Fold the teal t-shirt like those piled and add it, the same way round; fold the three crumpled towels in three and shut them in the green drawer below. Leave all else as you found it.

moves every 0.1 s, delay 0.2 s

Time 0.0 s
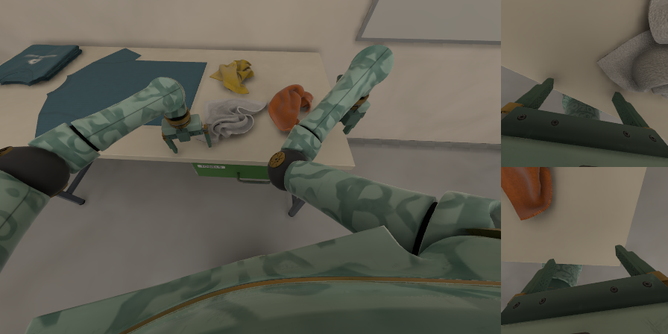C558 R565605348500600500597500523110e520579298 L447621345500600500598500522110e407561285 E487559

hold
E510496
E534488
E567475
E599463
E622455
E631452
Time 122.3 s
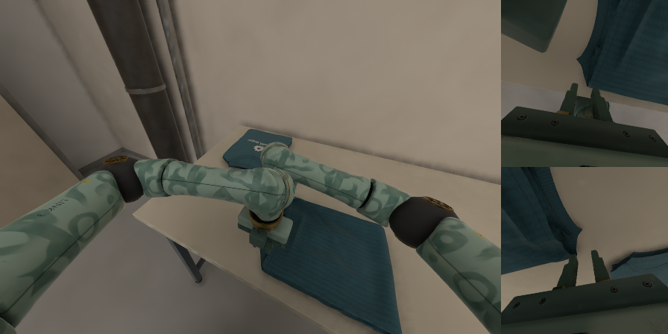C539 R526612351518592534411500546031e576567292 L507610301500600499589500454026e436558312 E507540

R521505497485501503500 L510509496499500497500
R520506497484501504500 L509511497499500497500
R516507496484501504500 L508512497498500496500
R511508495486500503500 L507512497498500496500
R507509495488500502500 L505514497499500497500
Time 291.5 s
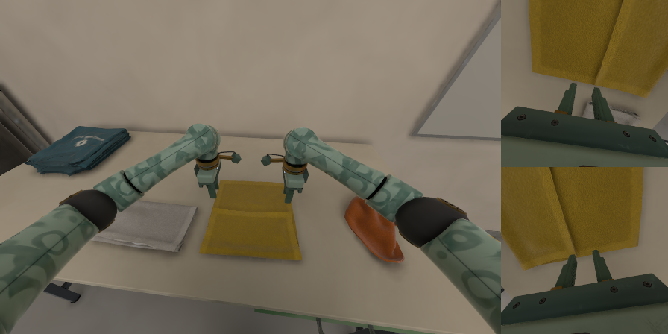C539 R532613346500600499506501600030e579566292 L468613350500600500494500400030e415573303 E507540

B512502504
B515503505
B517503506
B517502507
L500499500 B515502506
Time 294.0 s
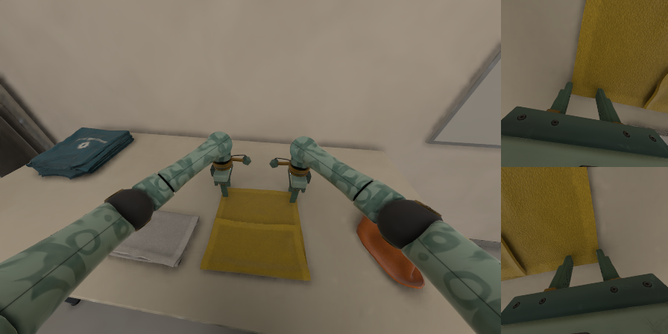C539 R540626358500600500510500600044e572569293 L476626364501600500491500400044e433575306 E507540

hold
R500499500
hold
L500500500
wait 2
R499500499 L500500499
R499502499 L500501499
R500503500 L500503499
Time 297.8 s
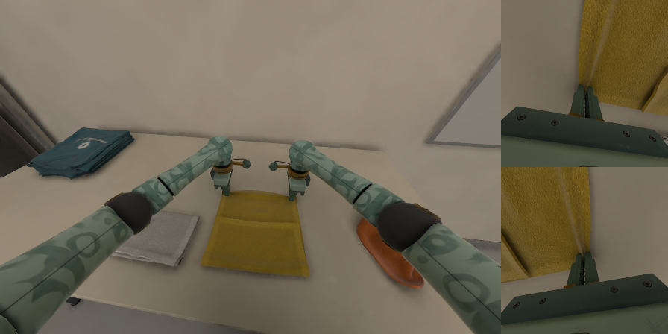C539 R540628357500600500509500600004e572570292 L476629363500600500490500400004e432577305 E507540

R500485493 L500484493
R500483492 L500483491499500501500
R499482490 L499482489
R499482487 L499481488500500500500
R499482485501501500500 L499481486501500500500
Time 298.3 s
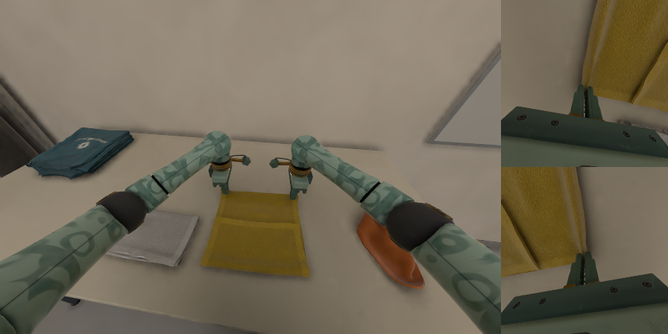C539 R540621354500600500509500600004e577569291 L476623360500600500491500400004e429576305 E507540

R498482484502501500500 L499482484502500500500
R498483482502500500500 L499483482502500500500
R498483480502500500500 L498483480502500500500
R498484479502500500500 L498484478502500500500
R499486478502500500500 L498486478502500499500
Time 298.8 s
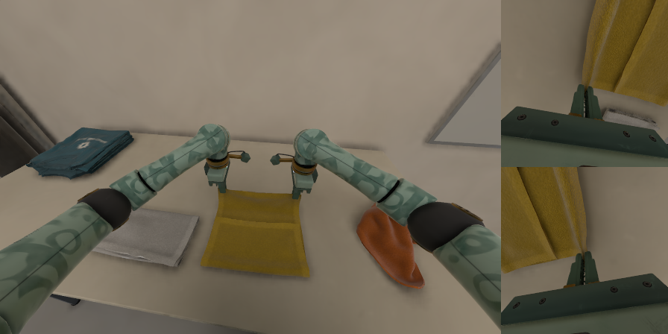C539 R539612346501600503510497599004e585567289 L475613352500600504491504400004e421573305 E507540

R499489477502500500500 L498490478502500499500
R498493477503500500500 L498493477502500500500
R497496478503500500500 L498496478503500500500e488501495
R498499478503500500500 L498500478503500500500e489505493
R498503478504500500500 L498504478504500500500
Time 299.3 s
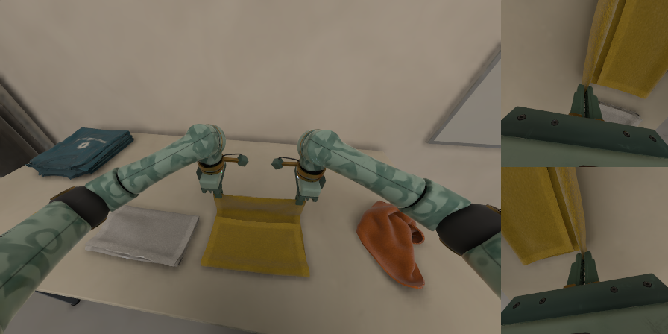C539 R538605335501600509510491599004e594564286 L474606341501600509491509401004e412570303 E507540

R498506477504500499500 L498506477504500500500
R498509477504500499500 L499509477504500500500
R498510478504500500500 L498510478504500500500
R498511479504500500500 L498512479504501499500
R498511480504500500500 L498512481504500499500
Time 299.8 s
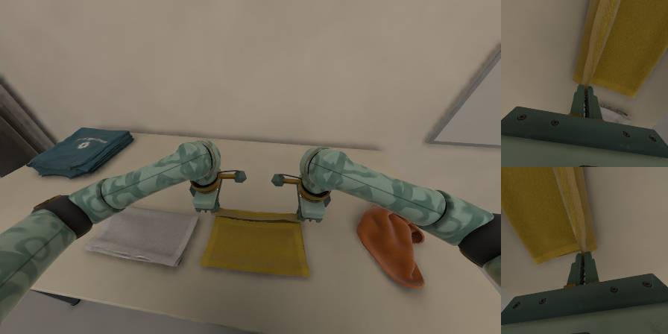C539 R537608323502599516510484598004e600566282 L473608329501599516492516402004e406573299 E507540

R498513482504500499500e503514491 L499513482504500500500
R498514484504500499500 L499514484504500500500
R499515486504500500500 L499515486504500500500
R499514488504500500500 L499515488504500500500e497516487
R499513490503500500500 L499513491503500500500e498515487
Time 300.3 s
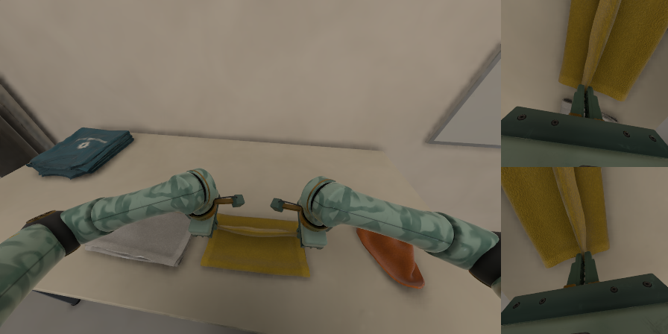C539 R536614313502597523510477597004e602573277 L472615319502597523491523403004e402579293 E507540

R499511492502500500500 L499511493503500500500
R500508495502500500500 L500509495
R500506496 L500506496502500500500
L500503498
R500501499501500499500
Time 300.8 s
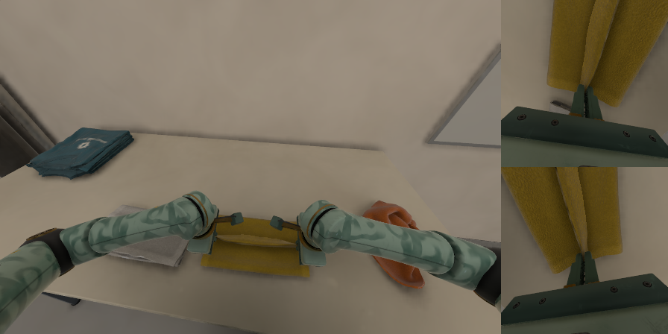C539 R536621308502596528510472595004e603578273 L472622314502596528492529405004e401586288 E507540

R500500500
hold
R500499499499500501526 L500500499499500500526
R499501497496500501500 L499501496496500500500
R499502494493499501500 L499501492492501500500
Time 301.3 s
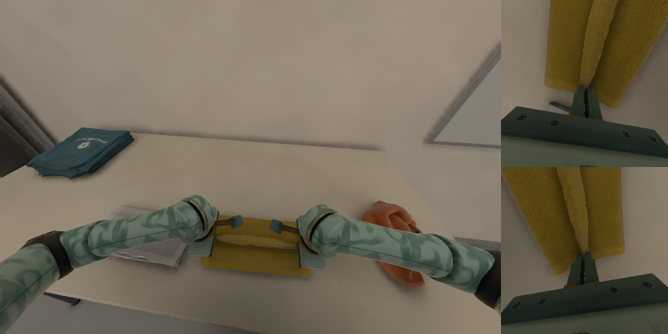C539 R535622307503596529509471595004e603579273 L472623314502596529492529405004e400586287 E507540

R498502489489499501500 L498501488489501501500
R498501484487500501500 L498501484487500501500
R498500481488500501500 L498500481488500501500
R498498480490500501500 L498499480489500501500
R499497485492500501500 L498498485491500501500
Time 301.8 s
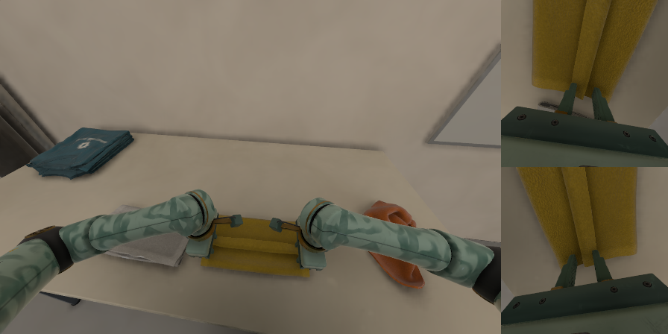C539 R535623303501599514509486599030e603577274 L471624309502599514491514401030e400584289 E507540

R501497491494500500500 L499496491494500501500
R502495496496500500500 L499494496
R502492498 L499492499499500500500
R502489499 L498489500
R503486500 L497487501
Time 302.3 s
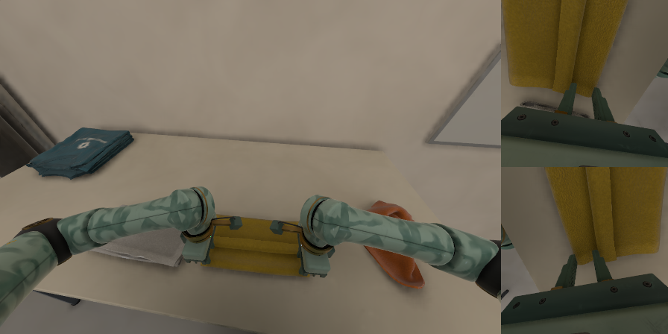C539 R535622296500600500509500600030e604574275 L470623302500600501490501400030e400580291 E507540

R504484501 L496484501
R505482500e504489503 L496481501
R505481500e504489502 L495481501
R504482501 L495482501
R503485500 L496485500
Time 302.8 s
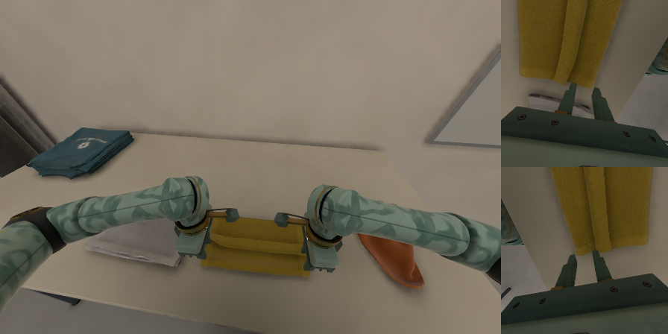C539 R536615296499600500509500600030e606569277 L469616302500600500490500400030e398574294 E507540

R503489500 L498489500e499495502
L499494500
hold
hold
hold
